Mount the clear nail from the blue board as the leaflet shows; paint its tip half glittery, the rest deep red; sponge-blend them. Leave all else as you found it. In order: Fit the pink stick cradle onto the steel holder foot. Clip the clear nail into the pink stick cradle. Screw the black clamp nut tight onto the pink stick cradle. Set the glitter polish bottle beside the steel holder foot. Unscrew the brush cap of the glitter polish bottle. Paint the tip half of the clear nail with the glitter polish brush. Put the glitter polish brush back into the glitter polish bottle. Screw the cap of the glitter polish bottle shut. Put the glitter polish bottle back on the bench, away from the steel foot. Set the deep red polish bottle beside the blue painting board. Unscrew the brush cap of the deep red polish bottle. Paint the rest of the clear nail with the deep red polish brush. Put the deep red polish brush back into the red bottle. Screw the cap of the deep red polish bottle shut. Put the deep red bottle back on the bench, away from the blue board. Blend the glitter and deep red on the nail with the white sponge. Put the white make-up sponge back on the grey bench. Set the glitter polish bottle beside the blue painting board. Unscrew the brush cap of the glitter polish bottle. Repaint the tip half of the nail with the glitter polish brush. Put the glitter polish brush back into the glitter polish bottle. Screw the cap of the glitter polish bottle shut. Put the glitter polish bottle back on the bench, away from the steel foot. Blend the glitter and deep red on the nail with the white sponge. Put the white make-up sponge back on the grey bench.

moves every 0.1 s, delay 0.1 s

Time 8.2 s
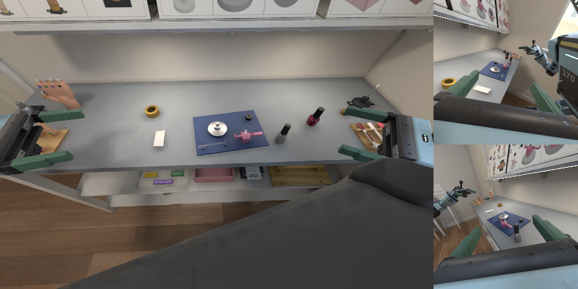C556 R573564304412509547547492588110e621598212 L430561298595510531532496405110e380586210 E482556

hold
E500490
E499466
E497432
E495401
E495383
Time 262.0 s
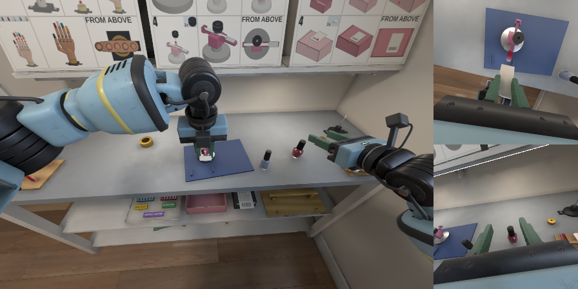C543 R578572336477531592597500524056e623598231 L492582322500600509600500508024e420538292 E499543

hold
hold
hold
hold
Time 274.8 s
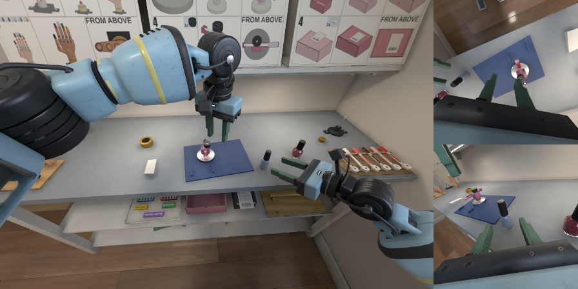C543 R549596327435531569573500569056e627595226 L501574334499600500415500552038e437528293 E499543

hold
hold
hold
hold
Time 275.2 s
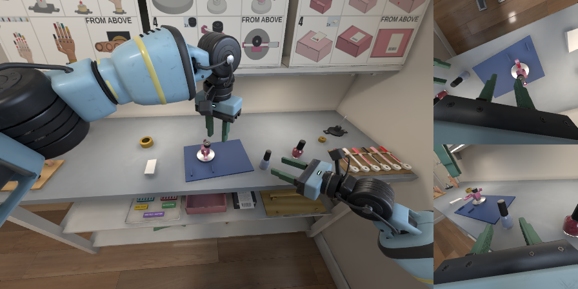C543 R549596327435531569573500569056e627595226 L501574334499600500415500552038e437528293 E499543

hold
hold
R497502502
R494504506
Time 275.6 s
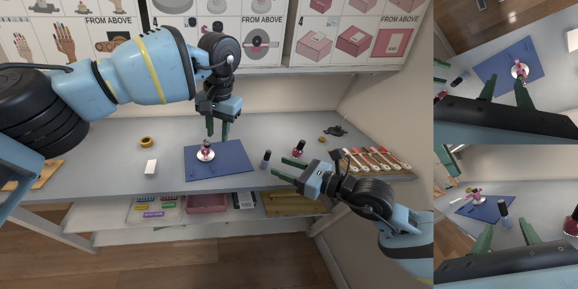C543 R549596327435531569573500569056e627595226 L501574334499600500415500552038e437528293 E499543

R489509512501499500500
R485512516
R484511516
R486508513
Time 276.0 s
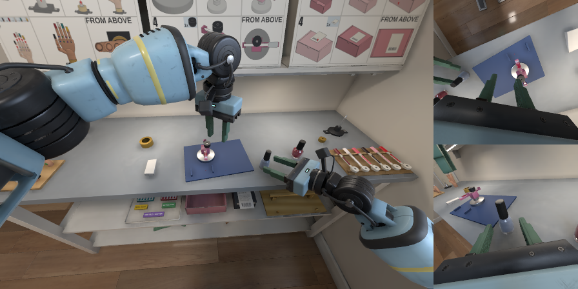C543 R544600332434531569572500569056e623599231 L501574334499600500415500552038e436528293 E499543

R490505509
R494503506500500500464
hold
hold
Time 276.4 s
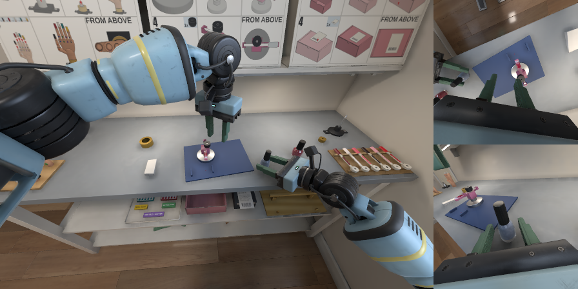C543 R540602336434531569572500569045e617603235 L501574334499600500415500552038e437528293 E499543

hold
hold
hold
hold
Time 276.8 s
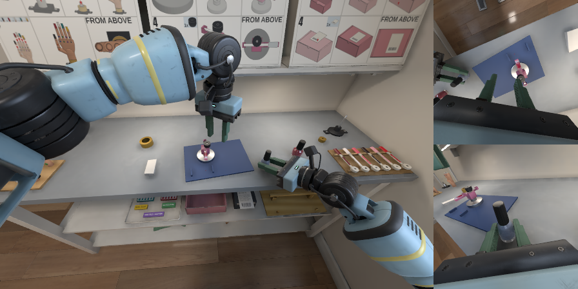C543 R540602336434531569572500569032e617603235 L501574334499600500415500552038e437528293 E499543

R498495500
R494490499
R485483498500497501500e498498513
R475481496500491500500e498494520 Le499497499
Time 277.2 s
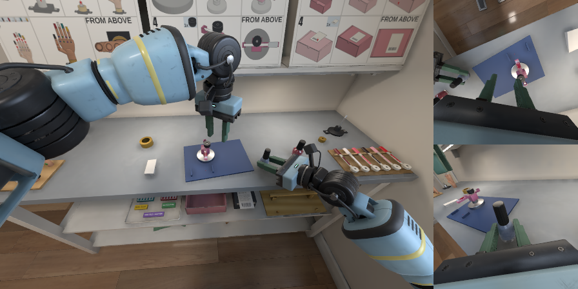C543 R538599336434531568572500570032e617603236 L501574334499600500415500552038e436528293 E499543

R462487493500482500500
R451496490500474500500
R446500489499471500500
R448501489499472500500 L501501501
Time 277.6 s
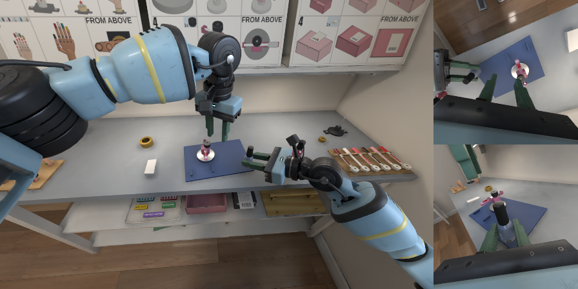C543 R521595333417531546549500587032e614600247 L501574334499600500415500552038e436527293 E499543

R458508491500480500500 L505502501
R472516494501490500500 L510504500
R486516497 L519507500
R496511499 L525510501
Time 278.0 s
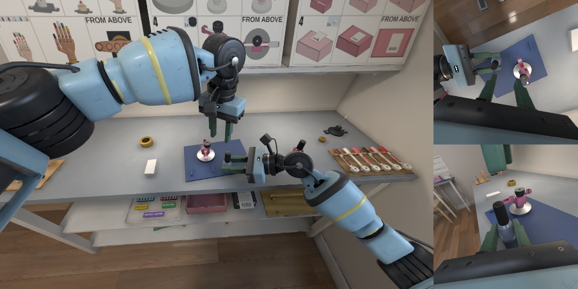C543 R505599329408531524526500597032e604601258 L504576334500600500415500552038e439528292 E499543

R500507500 L522509501
R501506500499500500500 L514506501
L506503502
L502502501
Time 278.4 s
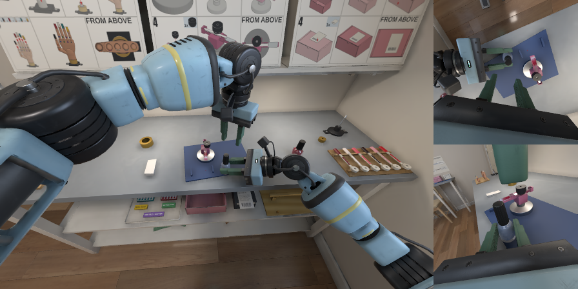C543 R505600329408530525526500597032e602602258 L512579335499600500415499552038e448530292 E499543

hold
hold
L500500501
hold
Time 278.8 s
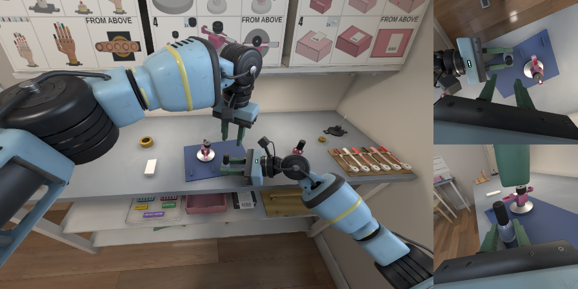C543 R505600329408530525526499597032e602602258 L512579335499600500415499552038e448530292 E499543

hold
hold
hold
hold
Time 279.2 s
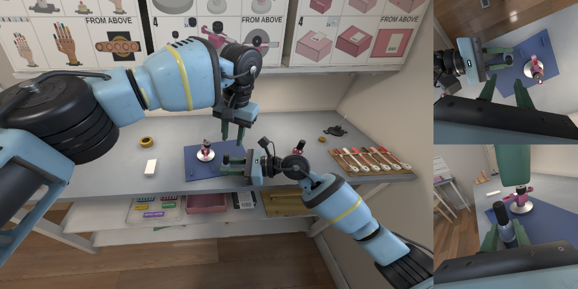C543 R505600329408530525526499597032e602602258 L512579335500600500415500552038e448530292 E499543

hold
hold
hold
hold
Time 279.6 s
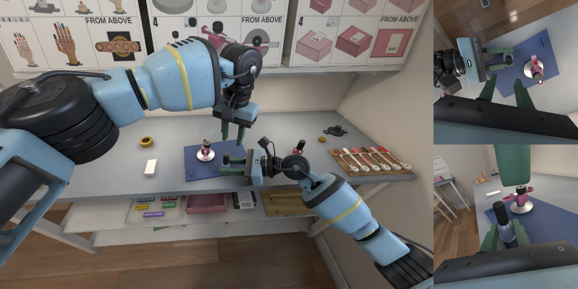C543 R505600329408530525526499597032e602602258 L512579335500600500415500552038e448530292 E499543

hold
hold
hold
hold
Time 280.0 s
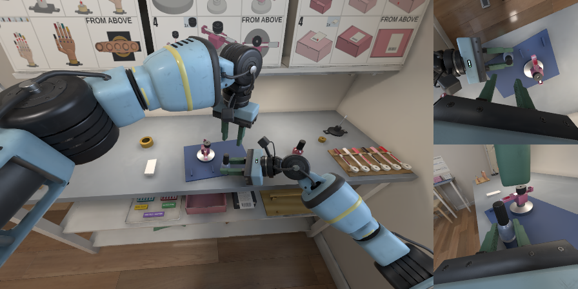C543 R505600329408530525526499597032e602602258 L512579335500600500415500552038e448530292 E499543

hold
hold
hold
hold
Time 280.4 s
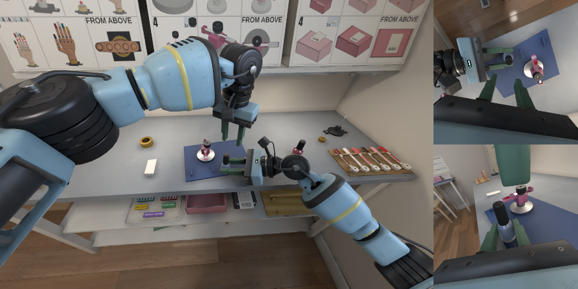C543 R505600329408530525526499597032e602602258 L512579335500600500415500552038e448530292 E499543

hold
hold
hold
hold
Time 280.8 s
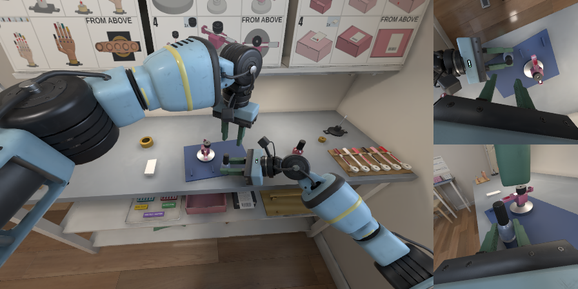C543 R505600329408530525526499597032e602602258 L512579335500600500415500552038e448530292 E499543

hold
hold
hold
hold
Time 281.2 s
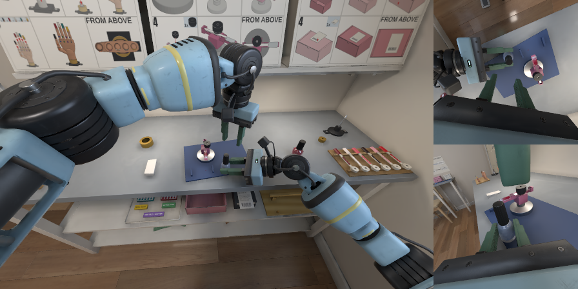C543 R505600329408530525526499597032e602602258 L512579335500600500415500552038e448530292 E499543

hold
L498502498
L496505494500500499500
L493510489
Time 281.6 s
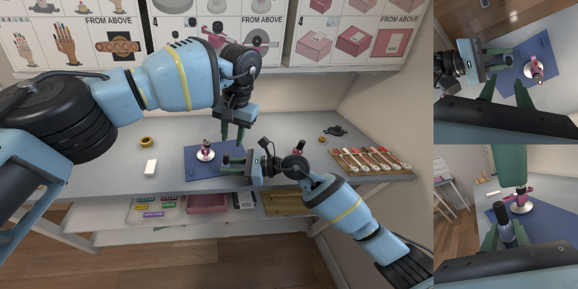C543 R505600329408530525526499597032e602602258 L511579334500600500415500552038e447530292 E499543

L491512486
L492511487
L495507491
L497504496
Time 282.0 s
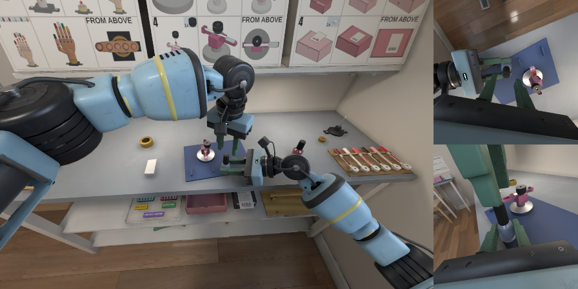C543 R505600329408530525526499597032e602602258 L508584329500600500415500552038e440532293 E499543

hold
hold
hold
hold
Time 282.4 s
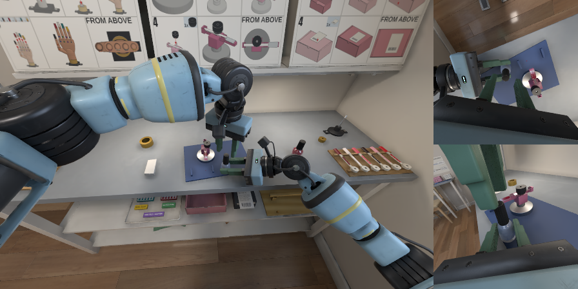C543 R505600329408530525526499597032e602602258 L508584328500600500415500552038e438532293 E499543

L501503501
L501508501
L500514501
L500517501
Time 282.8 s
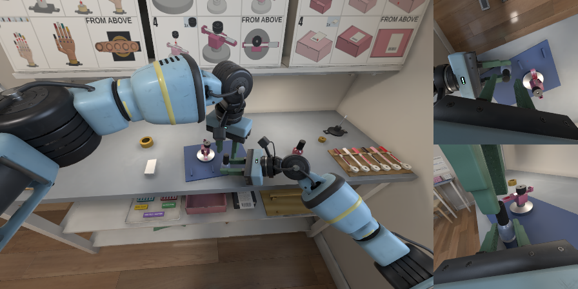C543 R505600329408530525526499597032e602602258 L508587328500600500415500552038e439533294 E499543

L500514501
L500509501500500500470
L500504501
hold
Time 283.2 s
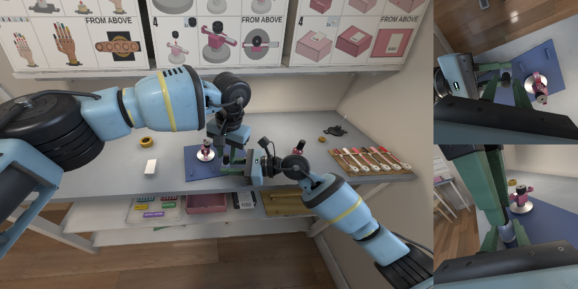C543 R505600329408530525526499597032e602602258 L508591328500600500415500552032e438536294 E499543

hold
L500501500500497500500
L500501500500478500500
L500500501500456500500
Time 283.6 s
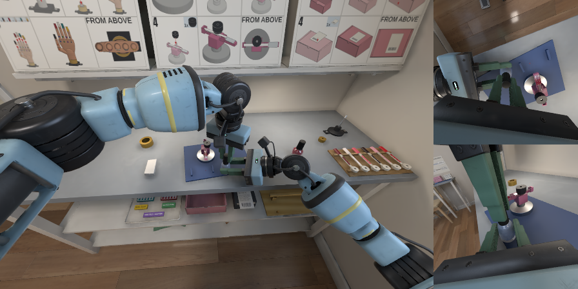C543 R505600329408530524525499597032e602602258 L508592328500600500412500548016e438536294 E499543

L501500501500446500500e500495499
L501500500500444500500
L501500500500444500500
L501500500500445500500
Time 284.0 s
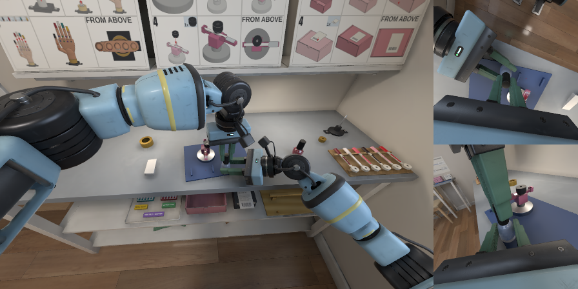C543 R505600329408529524525499597032e602602258 L507591328500600500404500471016e439534294 E499543

L502500500500445499500
L502500500500445499500e500493499
L502500500500445499500
L502500501500445499500
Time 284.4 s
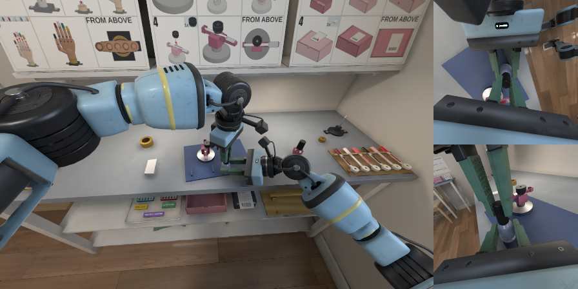C543 R505600329408530524526500597032e603602258 L507591328500600500456500410016e439533294 E499543

L503500501501445499500
L503500501501445499500
L503500501501445499500
L503500502501445499500
